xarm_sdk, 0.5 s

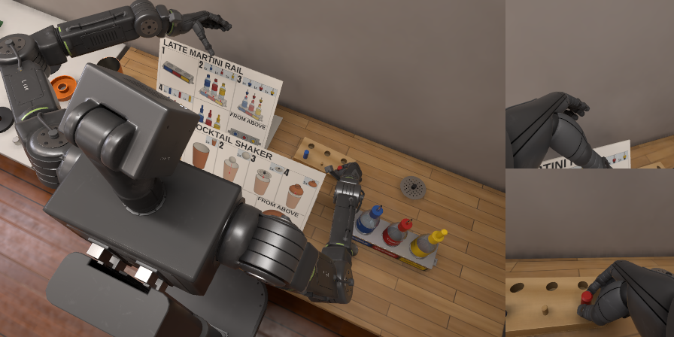R 532 -277 51, 27 46 -84, 86 -51 0, 3, tips 13 28 105, 14 51 106, 6 36 58, -8 33 52, -17 33 47. L 578 151 410, 1 -77 -64, -100 -1 0, 81, tips 13 10 103, 18 -89 104, 3 -90 105, -11 -90 102, -23 -88 86. Base. Camera -84 -248 1243, 38 17 -91, 41 -91 0
right.set_servo_cartesian([531.7, -276.6, 51.1, -179.8, -32.6, 59.0])
right.set_gripper_position(31)
right.move_thumb(12.5, 28.0, 104.7)
right.move_index(13.7, 50.9, 105.6)
right.move_middle(5.7, 36.2, 58.3)
right.move_ring(-8.0, 33.4, 52.1)
right.move_little(-17.4, 32.6, 47.0)
left.set_servo_cartesian([578.2, 150.7, 409.7, -179.6, -50.2, -90.0])
left.set_gripper_position(850)
left.move_thumb(12.9, 10.3, 103.3)
left.move_index(17.9, -89.4, 104.1)
left.move_middle(3.5, -89.8, 105.5)
left.move_ring(-10.9, -90.2, 102.4)
left.move_little(-23.5, -88.0, 85.6)
base.move(0.0, 0.0, 0.0)

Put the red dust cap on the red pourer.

right.set_servo_cartesian([531.8, -276.8, 69.5, -179.8, -32.6, 59.0])
right.set_gripper_position(5)
right.move_thumb(13.4, 36.5, 102.3)
right.move_index(14.9, 42.4, 102.9)
right.move_middle(5.7, 36.3, 54.7)
right.move_ring(-8.0, 33.3, 49.7)
right.move_little(-17.2, 32.6, 44.7)
left.move_thumb(13.0, 9.8, 103.3)
left.move_little(-24.0, -87.7, 86.0)
base.move(0.1, 0.0, 0.0)
